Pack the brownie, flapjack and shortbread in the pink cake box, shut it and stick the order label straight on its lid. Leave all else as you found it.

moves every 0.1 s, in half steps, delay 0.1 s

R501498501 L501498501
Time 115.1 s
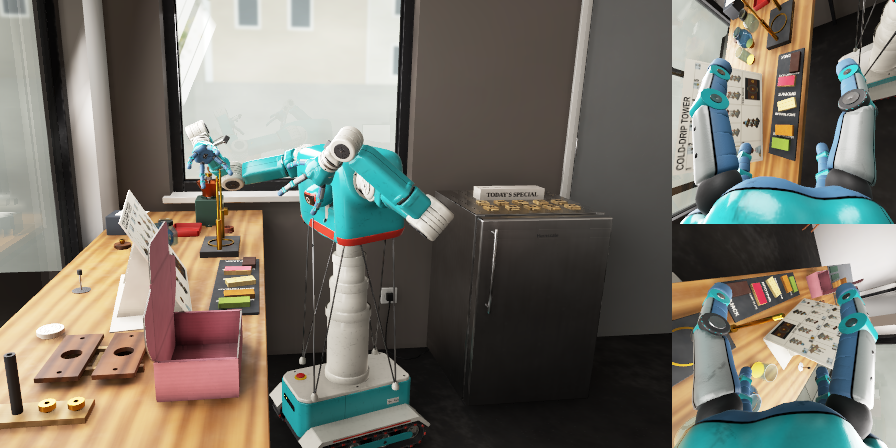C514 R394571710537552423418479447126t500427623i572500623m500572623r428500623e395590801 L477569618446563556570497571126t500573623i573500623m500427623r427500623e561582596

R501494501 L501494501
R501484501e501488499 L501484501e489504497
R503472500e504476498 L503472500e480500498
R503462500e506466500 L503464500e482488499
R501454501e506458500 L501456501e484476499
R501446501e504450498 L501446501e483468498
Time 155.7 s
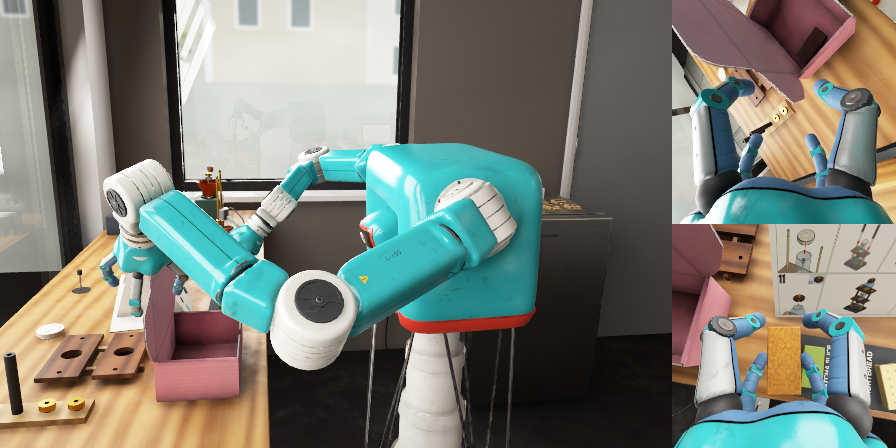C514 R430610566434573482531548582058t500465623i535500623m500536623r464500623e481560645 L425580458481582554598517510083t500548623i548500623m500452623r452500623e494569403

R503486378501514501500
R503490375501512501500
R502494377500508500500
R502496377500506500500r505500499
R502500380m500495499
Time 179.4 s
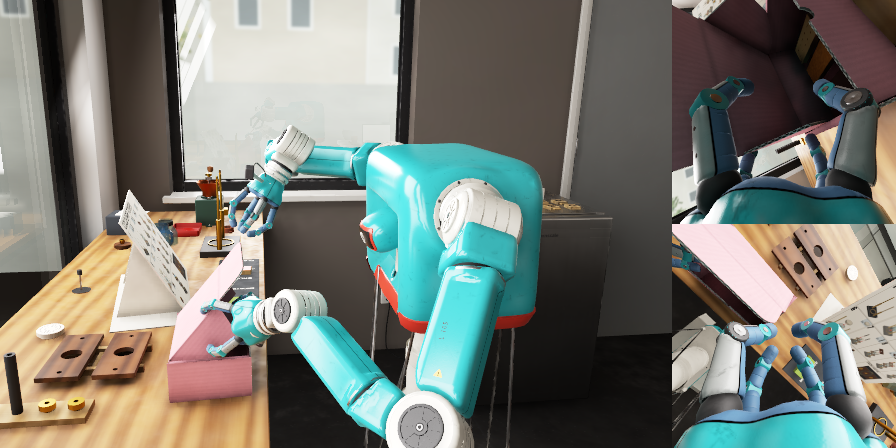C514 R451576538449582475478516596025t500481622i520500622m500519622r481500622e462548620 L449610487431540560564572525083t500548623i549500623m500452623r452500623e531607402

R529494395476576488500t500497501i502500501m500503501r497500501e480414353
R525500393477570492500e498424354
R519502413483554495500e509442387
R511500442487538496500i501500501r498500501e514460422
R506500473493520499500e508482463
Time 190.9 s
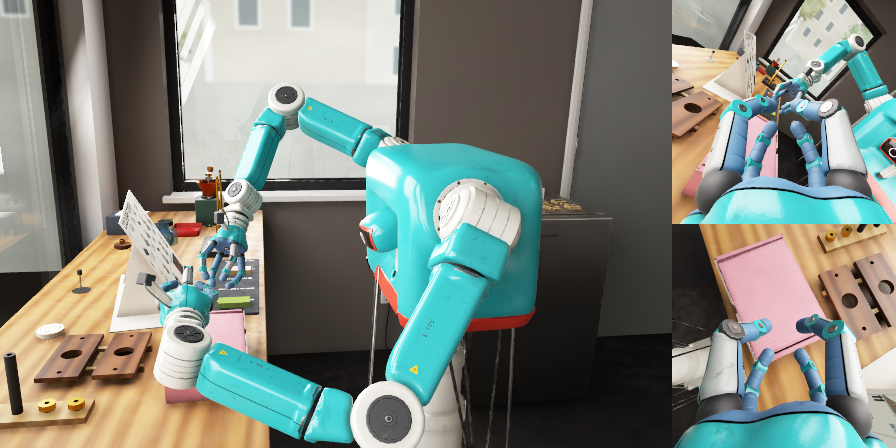C514 R437604534485571432442550565039t500474624i526500623m500527623r474500623e468514616 L435584470467484593512402487026t500519623i520500623m500480623r480500623e522609410

L471476414504426501500
L476480421493430507500
L483484442490446507500
L489488462493466504500
L494492472494474503500
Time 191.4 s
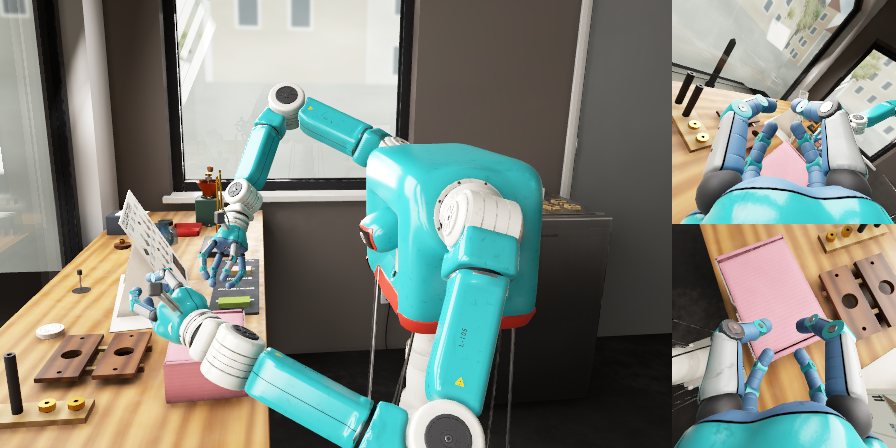C514 R437604534485571432442550565039t500474624i526500623m500527623r474500623e468514616 L428580452426484565520402498026t500519623i520500623m500480623r480500623e534609403

L494494475496476502500
L495492476496478502500
L497484483497482506500e497416431
L497486475497476503500e484364410
L492494448496460493500e478344418
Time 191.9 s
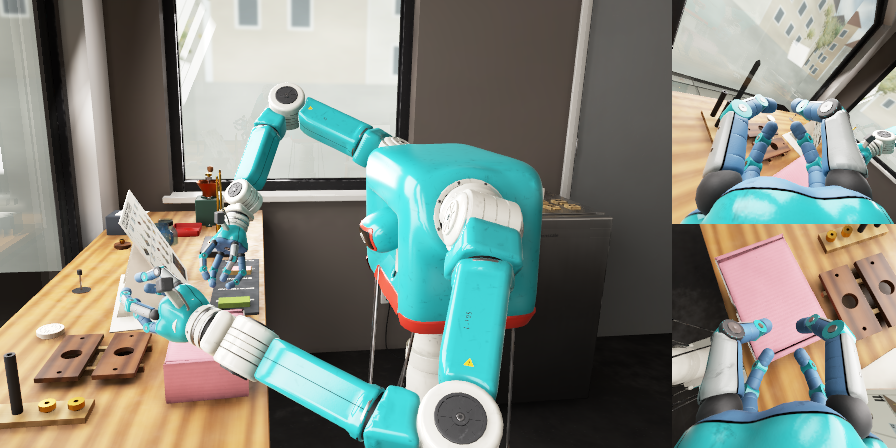C514 R437604534485571432442550565039t500474624i526500623m500527623r474500623e468514616 L426578446415483550522403505026t500519623i520500623m500480623r480500623e536597390

L492492434496452490500e482374449
L493494429495448485500
L494494419498440476500
L498496412496434466500
L504498409496434458500
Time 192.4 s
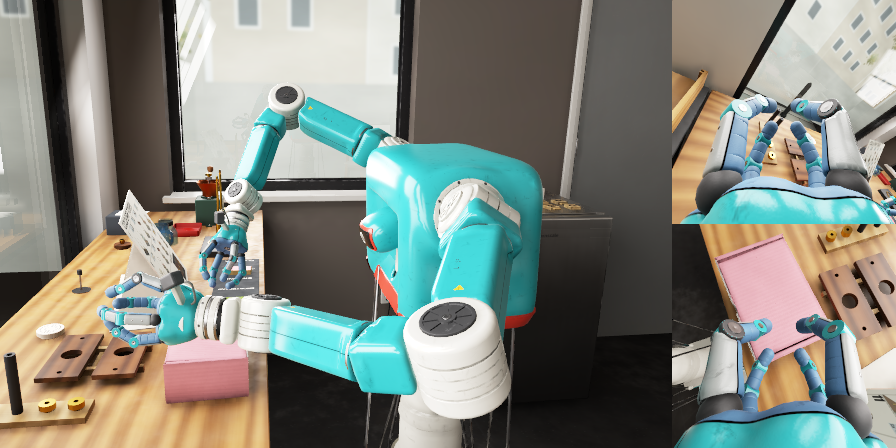C514 R437604534485571432442550565039t500474624i526500623m500527623r474500623e468514616 L423578426400499505502401515026t500519623i520500623m500480623r480500623e531566377

L511502411495436453500
L515502415493440449500
L519502419492444445500
L524500423492448442500
L527498429492452442500
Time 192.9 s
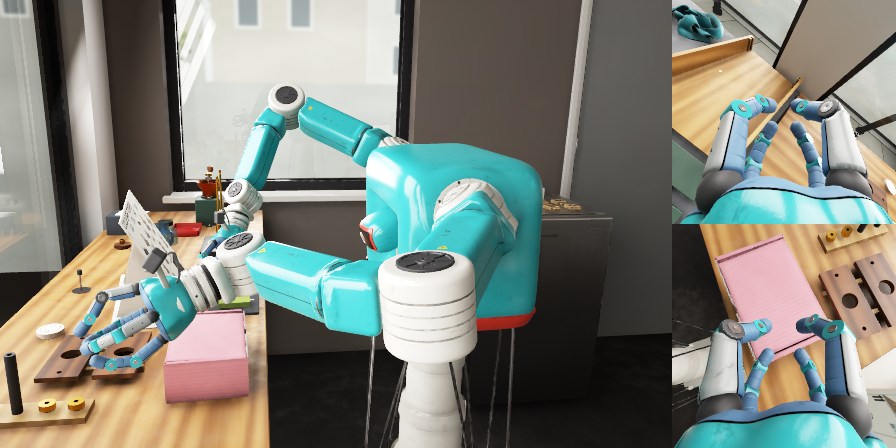C514 R437604534485571432442550565039t500474624i526500623m500527623r474500623e468514616 L427579402422539452451413509026t500519623i520500623m500480623r480500623e523553378

L527496437492460445500e461470518
L526494447493468452500
L518492461496478466500
L512494476497488480500
L508496489497496492500
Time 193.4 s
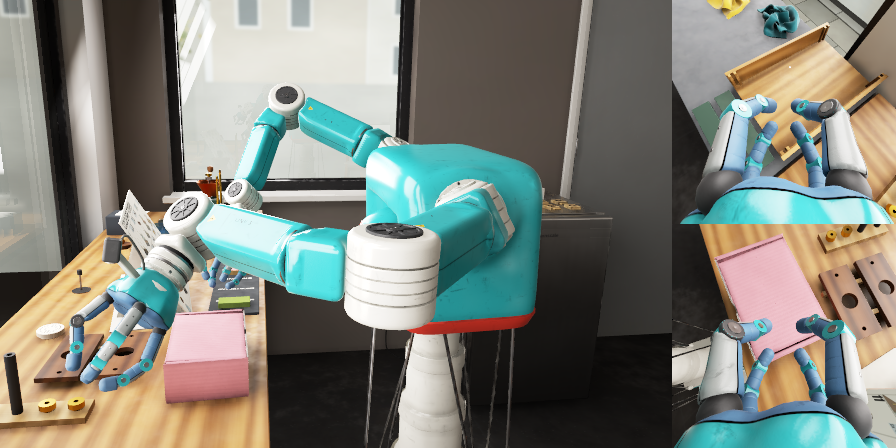C514 R437604534485571432442550565039t500474624i526500623m500527623r474500623e468514616 L434579387462561431419442494026t500519623i520500623m500480623r480500623e514546382

L503496497
hold
hold
R503496500 L501496501
R503486500e500486497 L501484501e500490500
R501470501e501468493 L503468500e501474501
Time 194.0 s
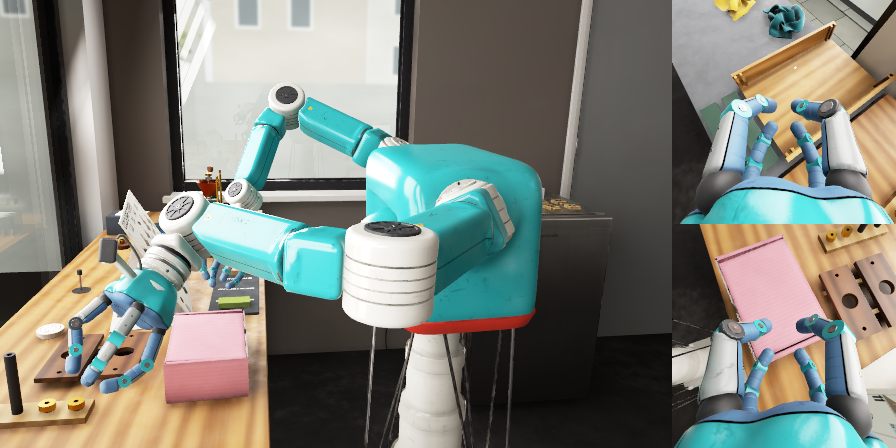C514 R437603534485571432443550565039t500474624i526500623m500527623r474500623e468513615 L434578386462561430418443494026t500519623i520500623m500480623r480500623e514545383

R501454499e504450490 L503454500e501464501
R503448500e505442486 L503448500e501462501
R501446501e505440486 L501446499e501458501
R501450501e503446489 L501452499e501458501
R501454501e501450490 L501454501e501458501
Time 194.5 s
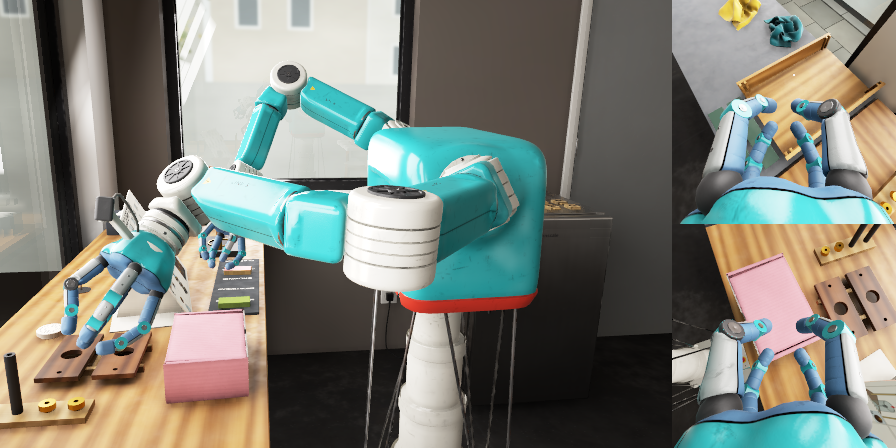C514 R437592534484571432442550565039t500474624i526500623m500527623r474500623e469501613 L434566386462561430418443494026t500519623i520500623m500480623r480500623e514537383

R501456501e501450487 L501456501e501458501
R501458499e501452487 L503458500e501460501
R501468499e496466493 L503468500e500468500
R501484501e494484497 Le500482500
Re497496500
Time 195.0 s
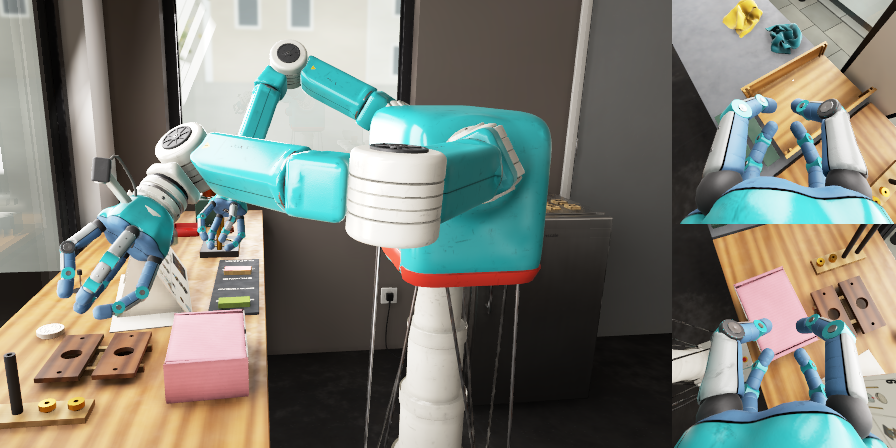C514 R437582534484571432442550565039t500474624i526500623m500527623r474500623e469488610 L434556386462561430418443494026t500519623i520500623m500480623r480500623e515526383

hold
hold
hold
hold
B500500497
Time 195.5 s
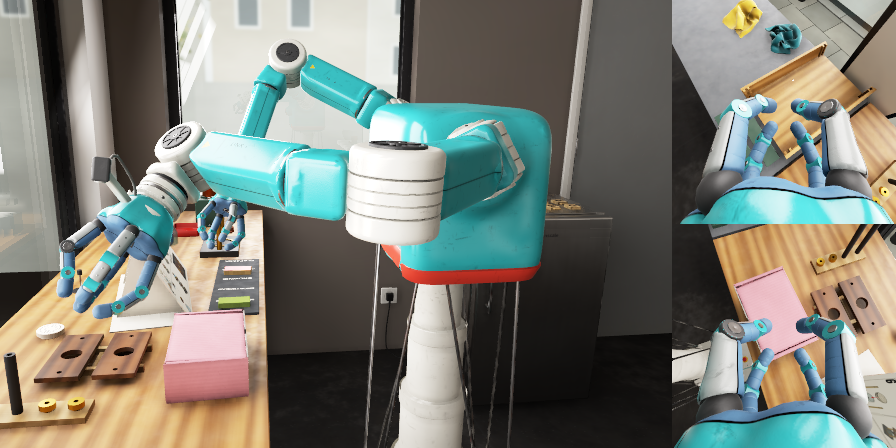C514 R437582534484571432442550565039t500474624i526500623m500527623r474500623e469487610 L434557386462561430418443494026t500519623i520500623m500480623r480500623e515525383

B500500492
B500500484
B500500476
R504496501 L501496501 B500499469
B499498464
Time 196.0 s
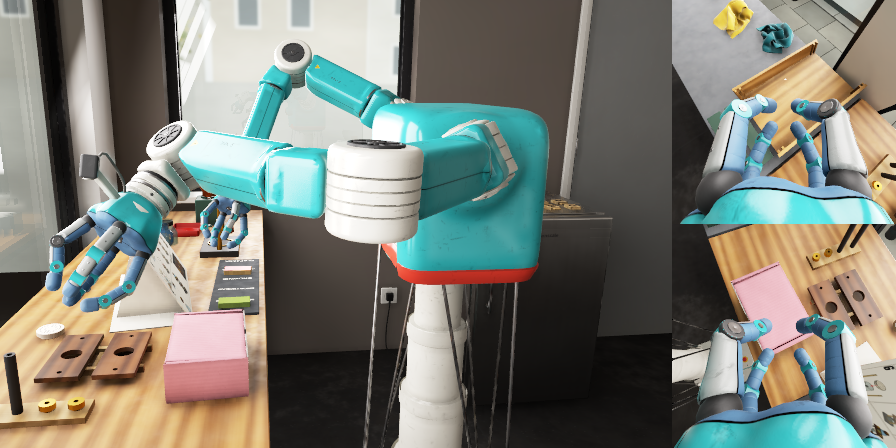C514 R438582539481571432446550568039t500474624i526500623m500527623r474500623e472487613 L428557392459561432418443498026t500519623i520500623m500480623r480500623e509525384

L499498501 B499497458
B500496452
R500498503 L500496503 B501494447
B500492443
L499498501 B500491438
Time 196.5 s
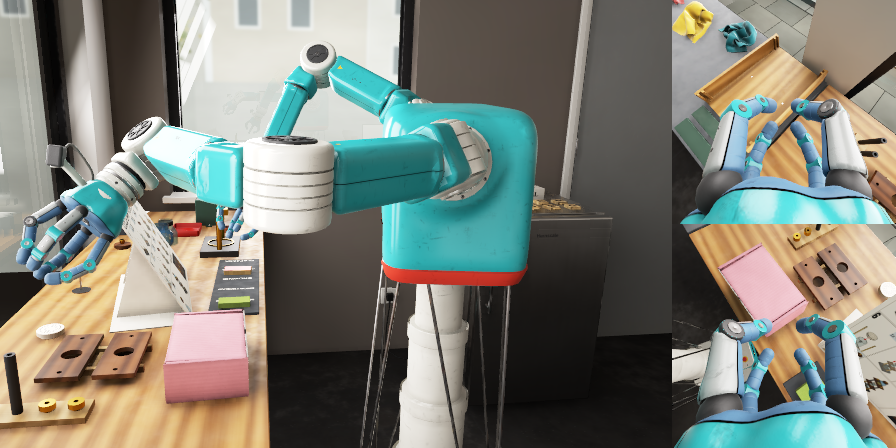C514 R443582557470571437458550576039t500474624i526500623m500527623r474500623e488487623 L407556414448561440419443512026t500519623i520500623m500480623r480500623e487525392

B500488433
B501486430
L499498501 B501484426
R501498501 B502482423
B503480420
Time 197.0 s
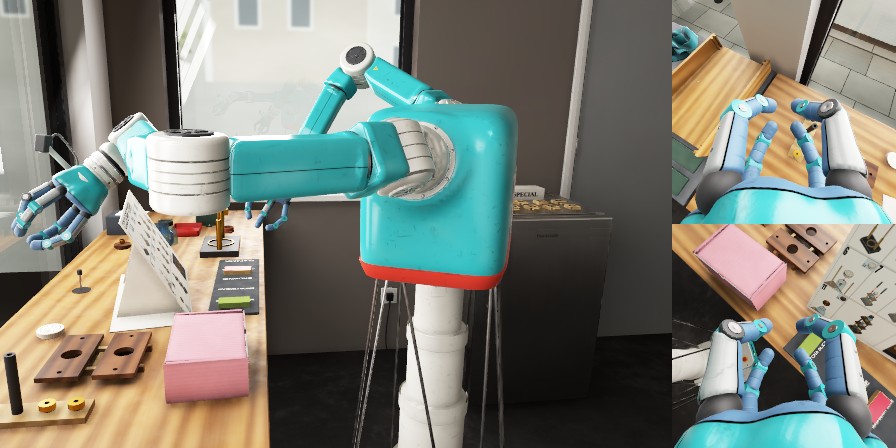C514 R456582581454571447479550584039t500474624i526500623m500527623r474500623e515487633 L384557452434561455425443533026t500519623i520500623m500480623r480500623e457526410

L500498503 B504477421
L500498503 B504475422
B504472426
B504469431
B503466431
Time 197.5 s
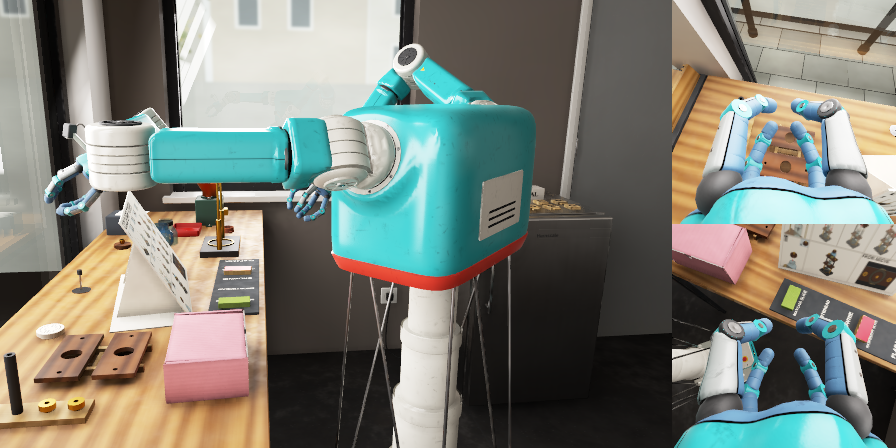C514 R481582610438571466510550586039t500474624i526500623m500527623r474500623e558487637 L368556515423561482441443557026t500519623i520500623m500480623r480500623e419525453

B503464431
B502461433
B502458437
B502455442
B502452446
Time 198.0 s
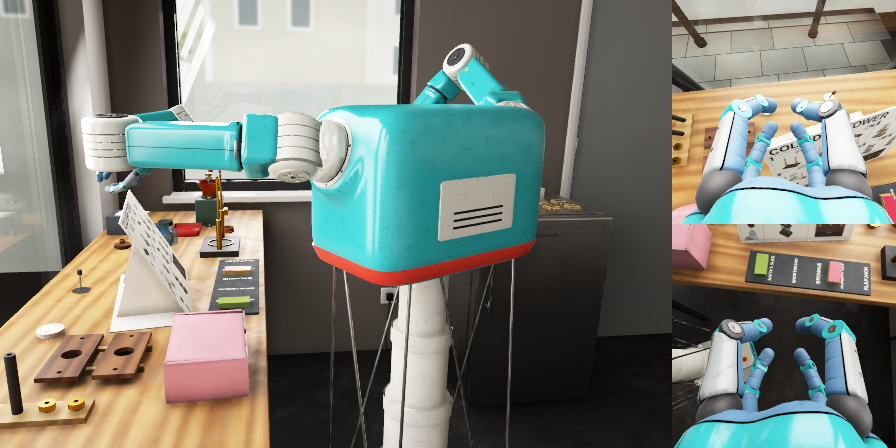C514 R506582626431571485534550580039t500474624i526500623m500527623r474500623e585487631 L371556566421561504460443571026t500519623i520500623m500480623r480500623e404526488

B501450450
L501498499 B500447453
B500445458
B500442463
B499440467
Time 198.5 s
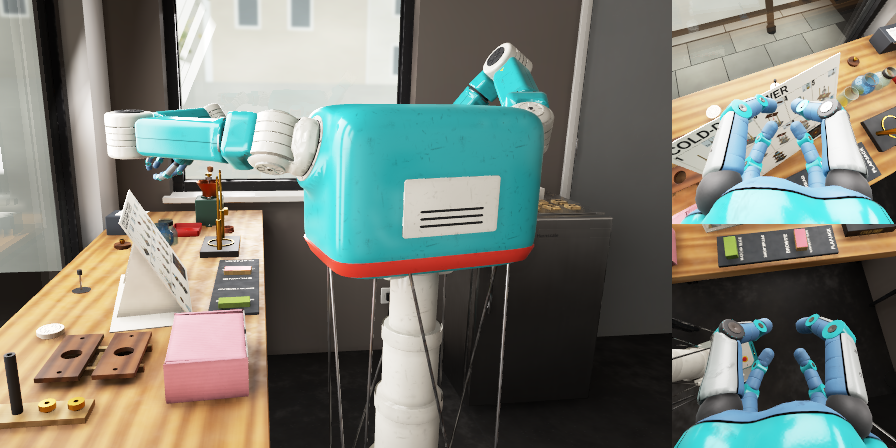C514 R530582634430571503553550569039t500474624i526500623m500527623r474500623e609487619 L385556610424561524479443579026t500519623i520500623m500480623r480500623e397526528

B498438473
B498436479
R500496500 B498434485
L499498499 B497433492
B497431498
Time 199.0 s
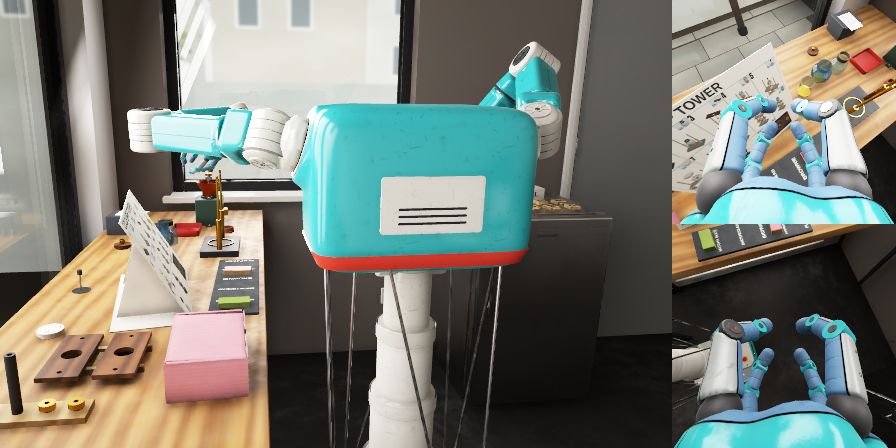C514 R547582638431571514563550559039t500474624i526500623m500527623r474500623e623487609 L399557637429561536492443582026t500519623i520500623m500480623r480500623e398525555

R497496494 L497496492 B496431495
B495431490
B496431489
B499432480
B506432489
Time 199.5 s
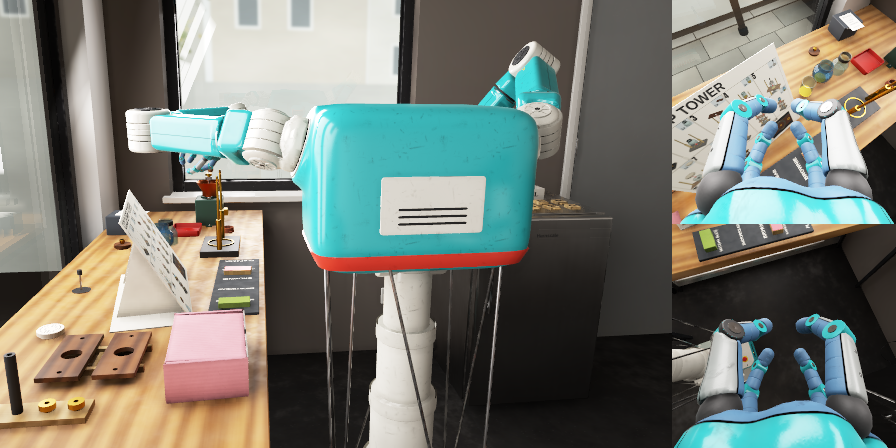C514 R548582636431571515564549559039t500474624i526500623m500527623r474500623e623487608 L400556637430561537493443582026t500519623i520500623m500480623r480500623e398525554

B514432514
B519432522
L493496493 B524433523
B530433523
L504498501 B536434523
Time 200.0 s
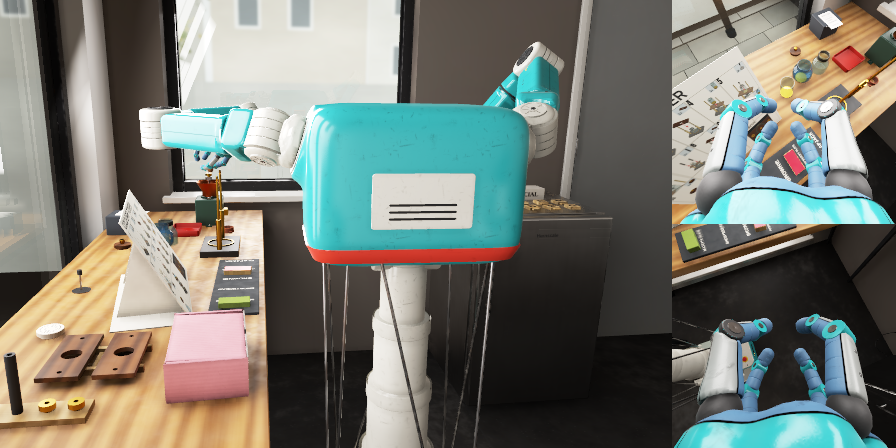C514 R551582646432571517566550556039t500474624i526500623m500527623r474500623e627487612 L404556652431561539496443582026t500519623i520500623m500480623r480500623e399525572

B542435523
R497498500 B547436523
B552437523
B556438523
L499498501 B560439523
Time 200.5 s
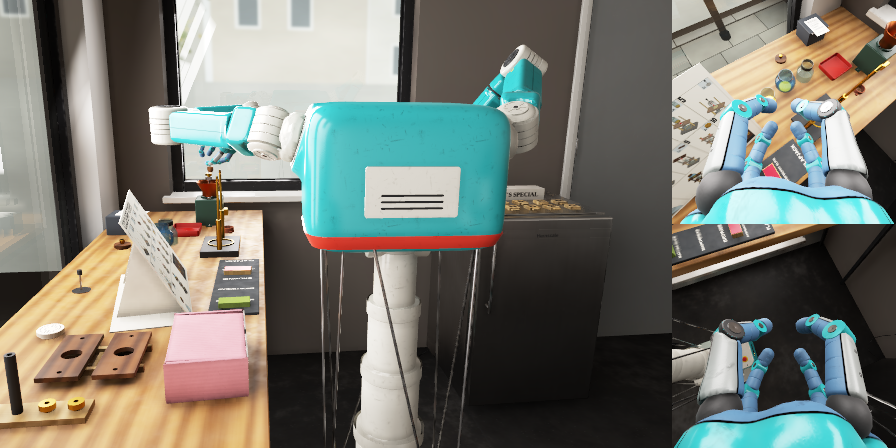C514 R549582670432571517566550556039t500474624i526500623m500527623r474500623e624487635 L402556676431561539496443582026t500519623i520500623m500480623r480500623e397525594

B564440523
B567441523
B570442523
B572443523
B573445523
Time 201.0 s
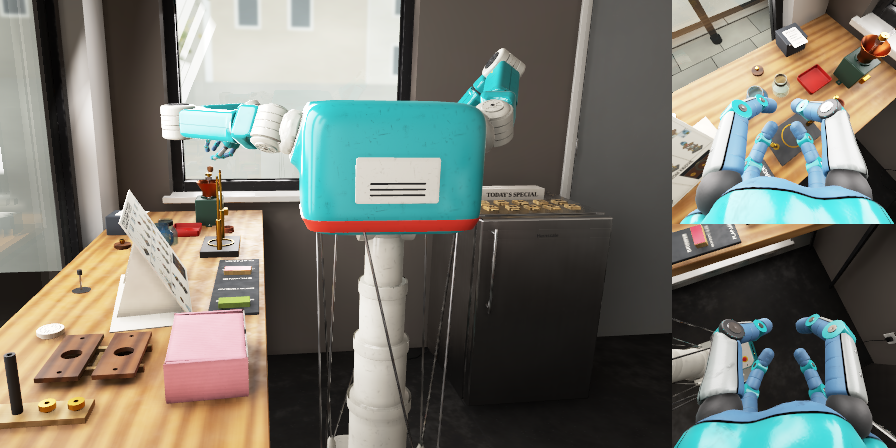C514 R545582705432571517566550556039t500474624i526500623m500527623r474500623e621487668 L398556711431561539496443582026t500519623i520500623m500480623r480500623e393525627

B575446523
B577447524
B577449524
B577450524
B577451524
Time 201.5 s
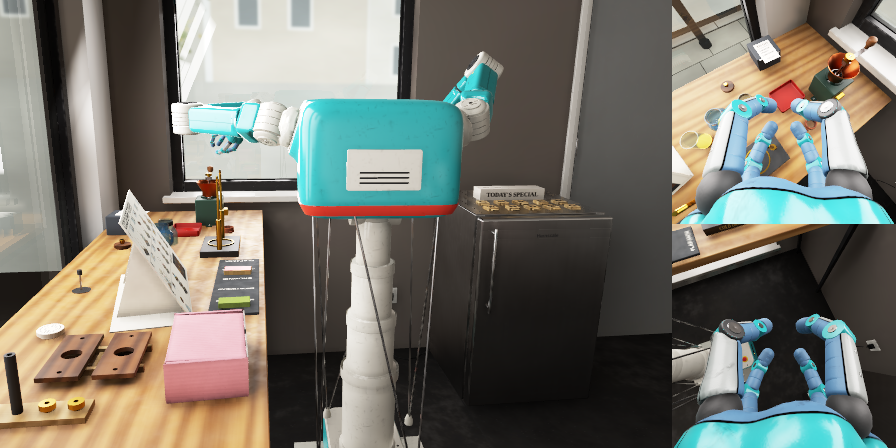C514 R540582749432571517566550556039t500474624i526500623m500527623r474500623e616487715 L393557755431561539496443582026t500519623i520500623m500480623r480500623e388525675

B576453524
B574454524
R499496499 B573455524
B570456524
R500496497 B568458524
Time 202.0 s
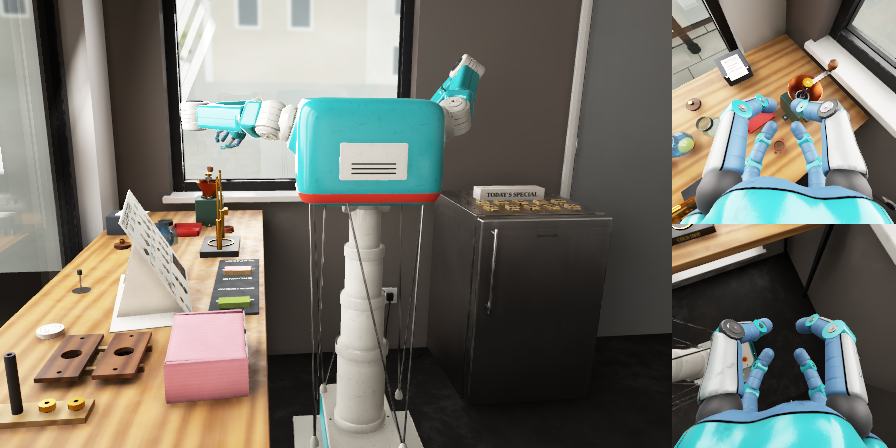C514 R536582784432571517566550556039t500474624i526500623m500527623r474500623e612487747 L389557790431561539496443582026t500519623i520500623m500480623r480500623e385525706

B565459524
B562460524
B558461524
L498496496 B555462524
B550462524
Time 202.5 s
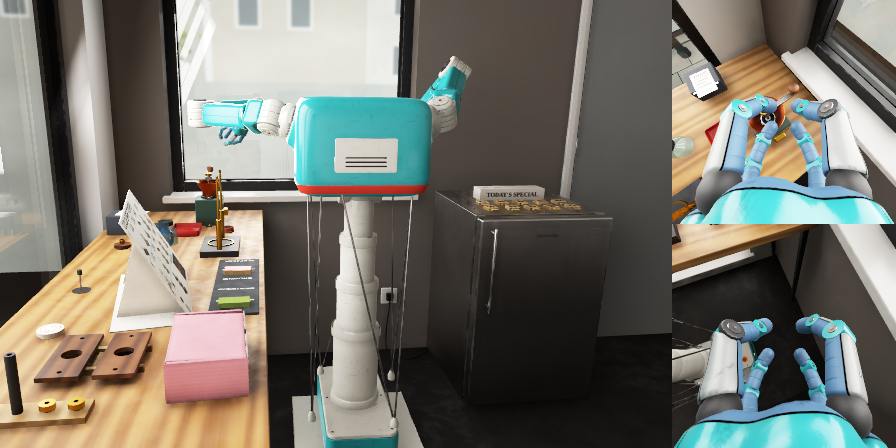C514 R533582819432571517566550556039t500474624i526500623m500527623r474500623e608487786 L385557825431561539496443582026t500519623i520500623m500480623r480500623e380525745

B545463524
B540464524
B535464524
B530465524
B524465524
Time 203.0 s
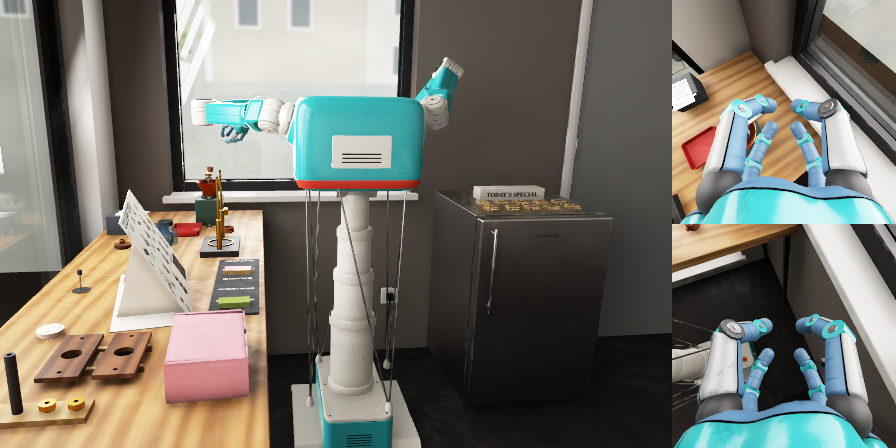C514 R531582838432571517566550556039t500474624i526500623m500527623r474500623e606487803 L383557844431561539496443582026t500519623i520500623m500480623r480500623e379525762

B518465524
B513466524
B507466524
hold
hold
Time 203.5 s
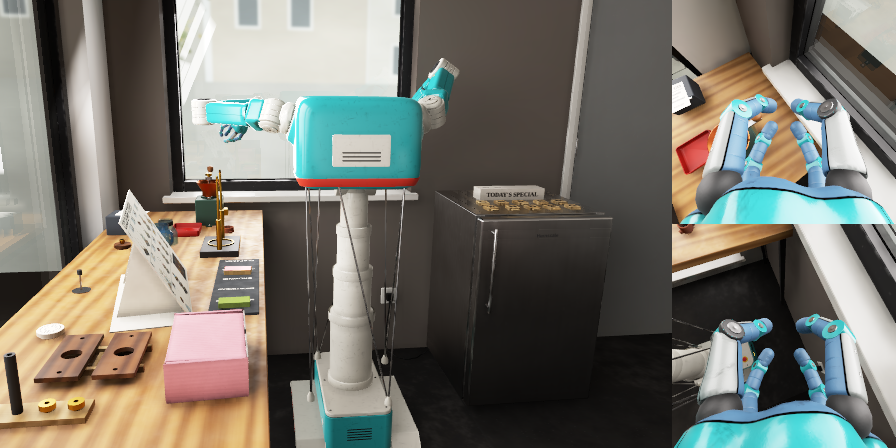C514 R527582845431571515564550558039t500474624i526500623m500527623r474500623e604487813 L379557846430561536493443582026t500519623i520500623m500480623r480500623e377525768

hold
hold
L503498503
hold
L500496494
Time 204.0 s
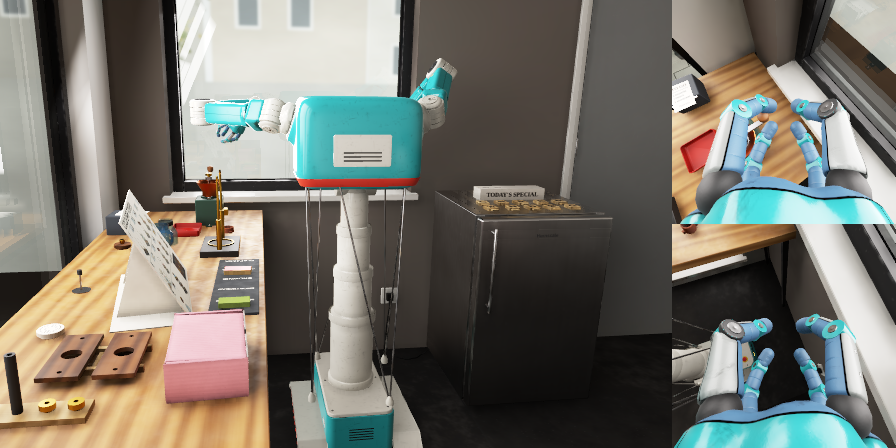C514 R526582845431571514564550559039t500474624i526500623m500527623r474500623e602487815 L378557845430561536493443582026t500519623i520500623m500480623r480500623e377525765

hold
hold
L497498497 B500500500
L485502483501496501500
L468506467502492504500
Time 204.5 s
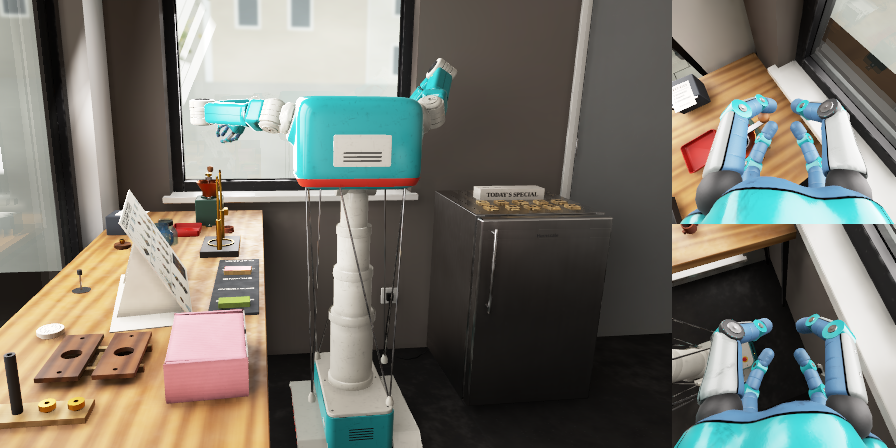C514 R526582845431571514564550559039t500474624i526500623m500527623r474500623e602487815 L378557845429561536492443582026t500519623i520500623m500480623r480500623e377525764

L441512446500488506500
L424518432502484507500
L412522421503482508500
L411522417502480510500
L409522416502480510500
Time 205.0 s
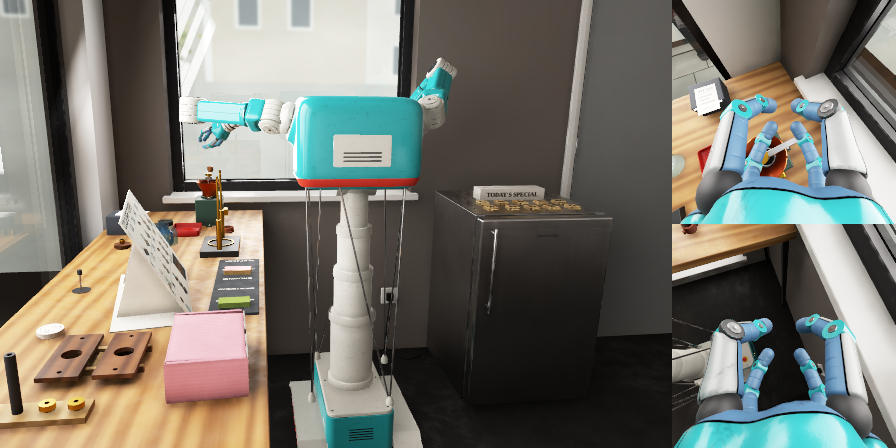C514 R526582845431571514564550559039t500474624i526500623m500527623r474500623e602487815 L359562828421555527485441579026t500519623i520500623m500480623r480500623e371523751

L411524417502480510500
L412526418502480510500
L415532421502482510500
L423542424503482508500
L433554428502482507500
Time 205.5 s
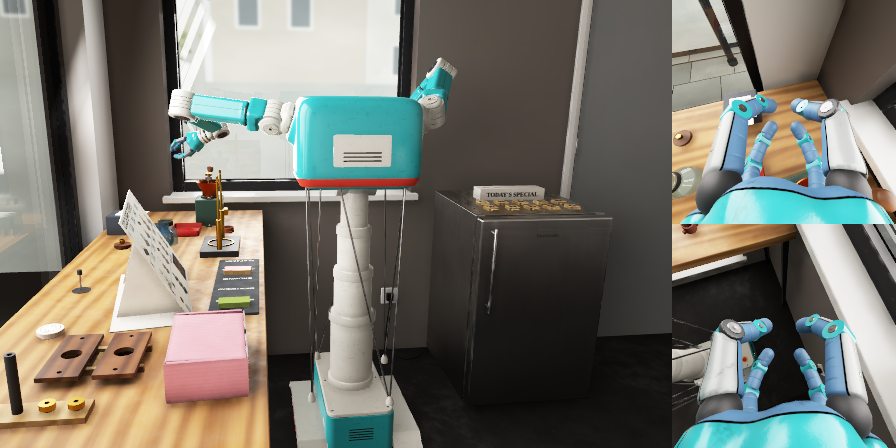C514 R526582845431571514564550559039t500474624i526500623m500527623r474500623e602487815 L336570806413548513477438575026t500519623i520500623m500480623r480500623e368519734

L445566433502484507500
L453576439502486507500
L468584447500488506500
L479588455500490506500
L489590462502490504500
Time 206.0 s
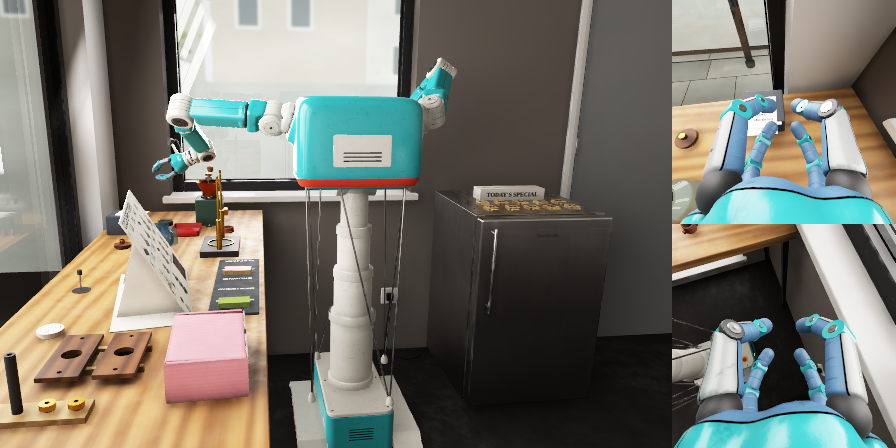C514 R526582845431571514564550559039t500474624i526500623m500527623r474500623e602487815 L323590789409542501471436571026t500519623i520500623m500480623r480500623e367523730

L496592466502492504500
L501592470500494503500
L504588473500494503500
L505572480
L503550486501496501500
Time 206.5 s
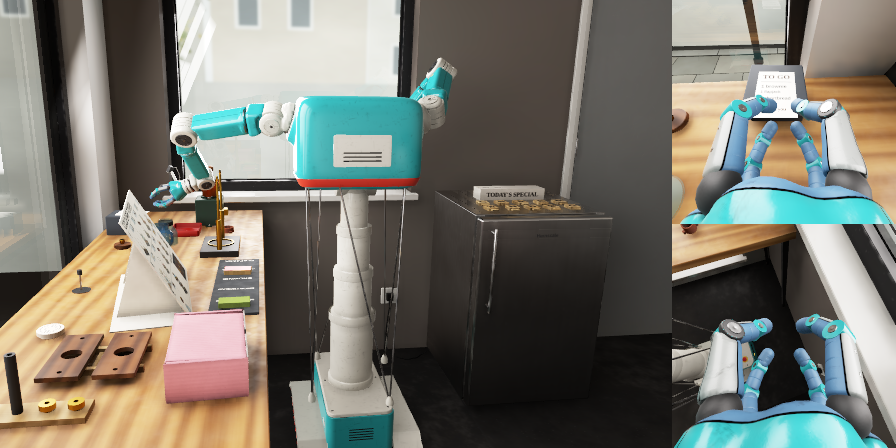C514 R526582845431571514564550559039t500474624i526500623m500527623r474500623e602487815 L323615781408539495468434568026t500519623i520500623m500480623r480500623e368540733

L501524493
L501506496
hold
hold
L493508496500500506500
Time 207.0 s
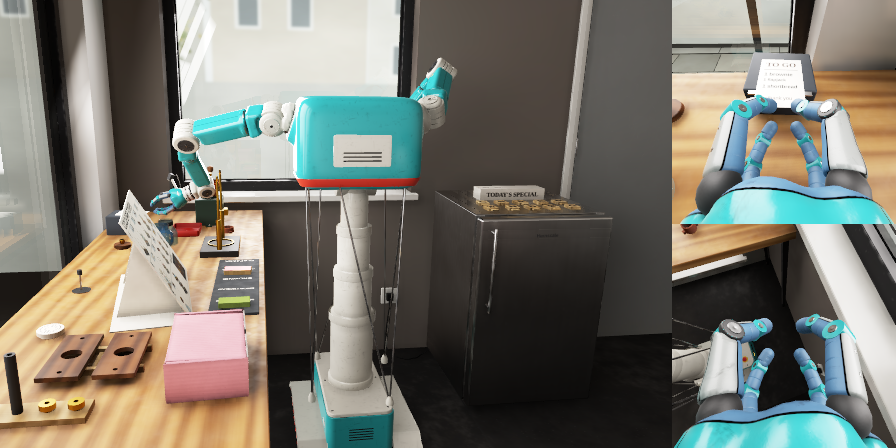C514 R526582845431571514564550559039t500474624i526500623m500527623r474500623e602487815 L323620780408539494468434568026t500519623i520500623m500480623r480500623e369545734

L483520492499502510500
L471524489497502511500
L463520489499500510500
L466510492500500508500
L473502496
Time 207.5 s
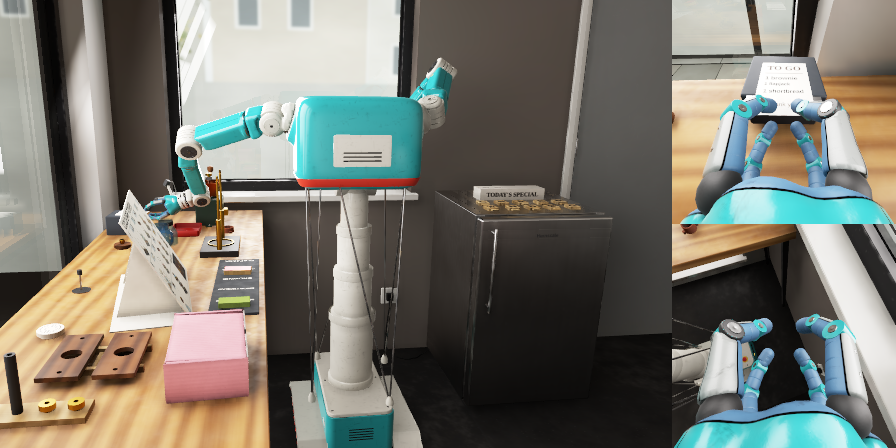C514 R526582845431571514564550559039t500474624i526500623m500527623r474500623e602487815 L316625778405531494474432569026t500519623i520500623m500480623r480500623e371551735

L483496498500500500500
hold
L500496500
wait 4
L501498501
hold
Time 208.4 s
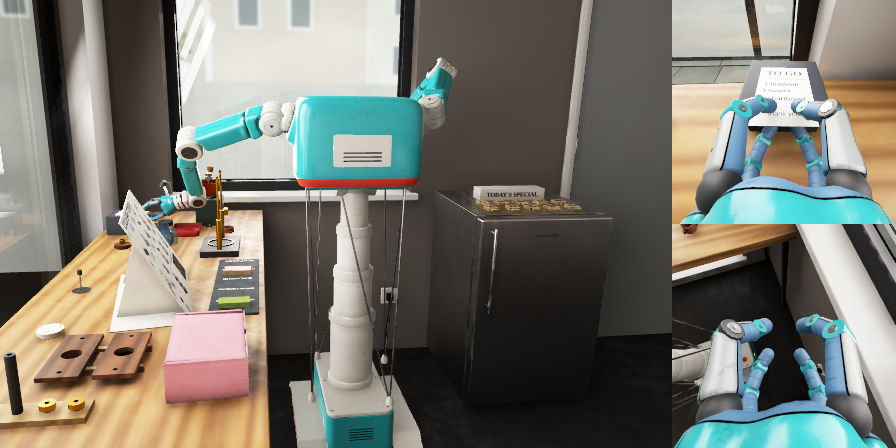C514 R526582845431571514564550559039t500474624i526500623m500527623r474500623e602487815 L313625778405530494474432569026t500519623i520500623m500480623r480500623e371552736

hold
L500498497
hold
Lt500495500i495500500m500505500r505500500
hold
Lt500494500i495500500m500505500r505500500
Lt500494500i494500500m500506500r505500500
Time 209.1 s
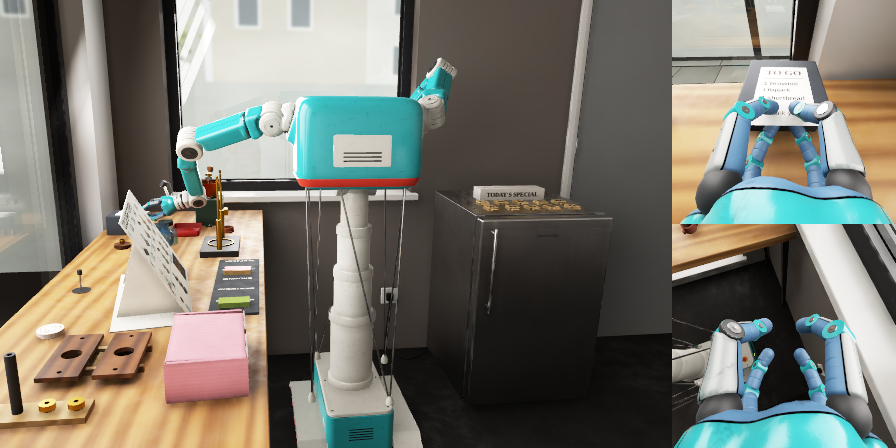C514 R526582845431571514564550559039t500474624i526500623m500527623r474500623e602487815 L313625778405531494474432569017t500515623i516500623m500484623r484500623e371552736

Lt500495500i495500500m500505500r505500500
Lt500494500i494500500m500506500r505500500
Lt500494500i494500500m500506500r506500500
Lt500494500i494500500m500506500r506500500
Lt500499499i494500499m500507499r506500499
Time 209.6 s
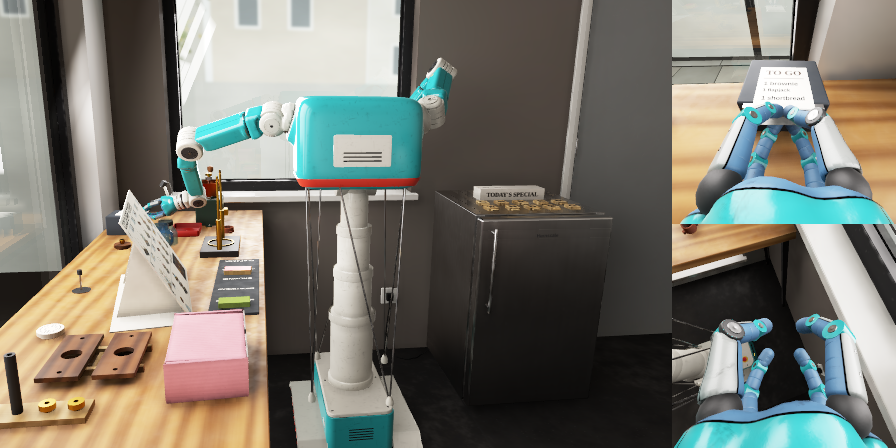C514 R526582845431571514564550559039t500474624i526500623m500527623r474500623e602487815 L313625778405531494474432569004t500508624i509500624m500490624r490500624e371552736

Lt500497498i496500498m500504498r504500498
Lt500493496i491500495m500509495r508500495
Lt500489494i487500492m500513492r512500493
Lt500489494i486500491m500514491r513500492
Li486500491
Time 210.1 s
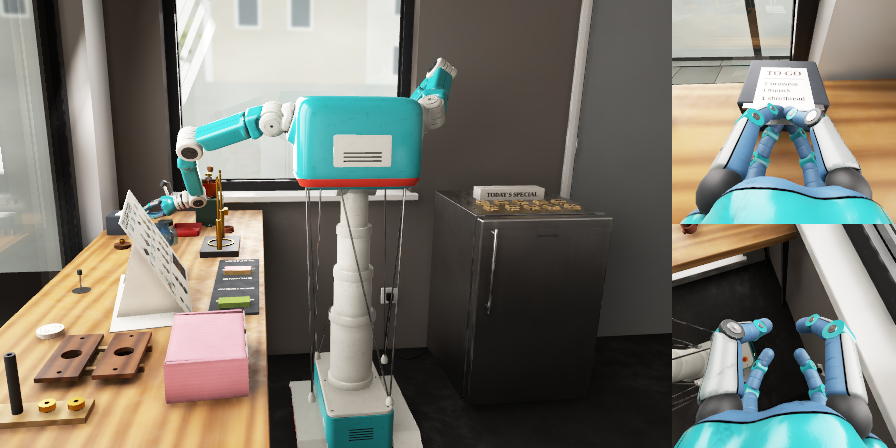C514 R526582845431571514564550559039t500474624i526500623m500527623r474500623e602487815 L313625778405530494474432569000t500507623i508500624m500493624r492500623e371552736

Lt500491495i488500493m500511493r510500494
Lt500493496i490500494m500509495r508500496
hold
hold
hold
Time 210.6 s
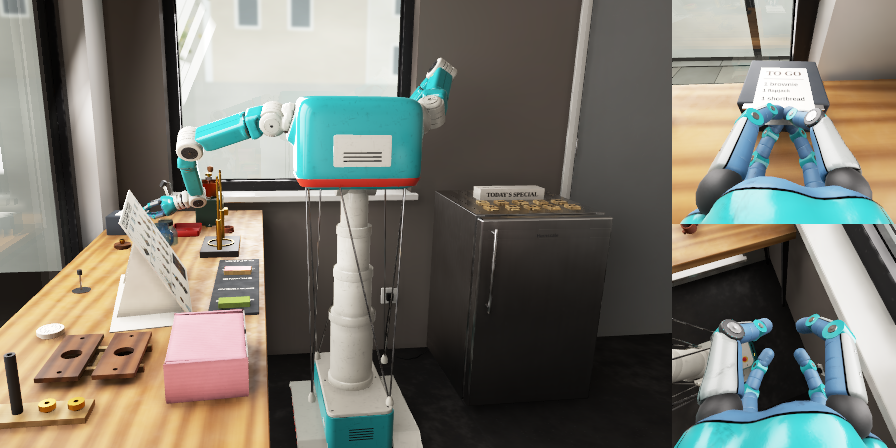C514 R526582845431571514564550559039t500474624i526500623m500527623r474500623e602487815 L313625778405530494474432569000t500506623i508500623m500493623r492500623e371552736

hold
L506492500
L513478501e494478500
L518456501t500492495i489500493m501511493r510501494
L520428500t500491495i488500493m501512493r511501493
L513410501t500493496i491500495m501509495r509501495
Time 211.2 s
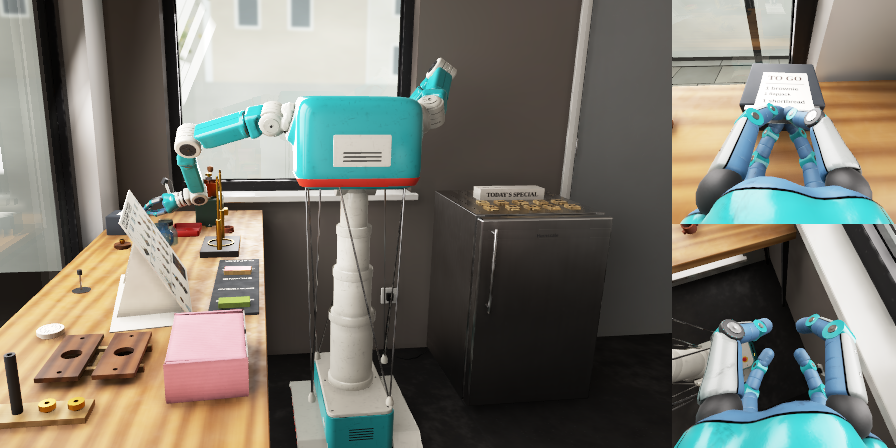C514 R526582845431571514564550559039t500474624i526500623m500527623r474500623e602487815 L315621778405531495474432569000t500506623i507500623m500493623r492500623e370548735

L509400508500502500500r508501496
L509390520501506499500m501508495r507501496
L510382527500508497500m501509495r508501496
L511380532499510499500m501509495r508501495
L511382535499510499500m501509495r508502495
